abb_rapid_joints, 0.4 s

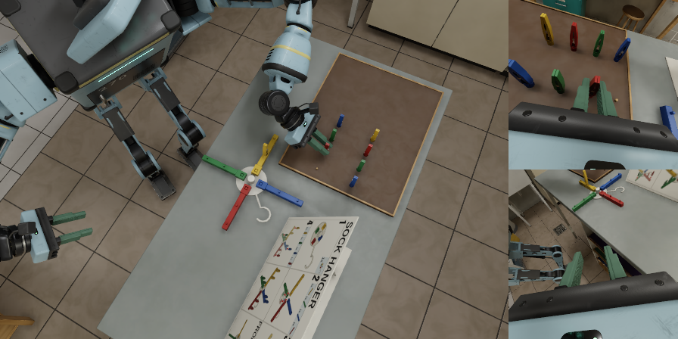R joints 61 64 -5 107 -60 88 -49, 458 -314 171, 11 81 -58, 99 -13 0, 37. L joints 134 49 -122 110 -150 71 108, 639 328 49, 76 33 -56, 41 -91 1, 14. Torso joints 342. Base. Camera 919 -109 1058, -33 21 -92, 61 79 -4
T_ROB_R: MoveAbsJ [61.3,64.0,-5.2,107.2,-60.4,88.1,-48.9], vmax, fine, tool0;
T_ROB_R: g_MoveTo 37.1;
T_ROB_L: MoveAbsJ [134.2,48.7,-122.0,110.3,-149.9,71.3,107.5], vmax, fine, tool0;
T_ROB_L: g_MoveTo 14.4;
Set_torso [341.8];
Set_base [0.0,0.0,0.0];

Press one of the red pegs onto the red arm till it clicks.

T_ROB_R: MoveAbsJ [61.6,64.0,-5.2,107.2,-60.3,88.2,-48.8], vmax, fine, tool0;
T_ROB_L: MoveAbsJ [138.5,41.7,-117.8,110.3,-141.3,77.7,106.4], vmax, fine, tool0;
T_ROB_L: g_MoveTo 0.3;
Set_torso [340.5];
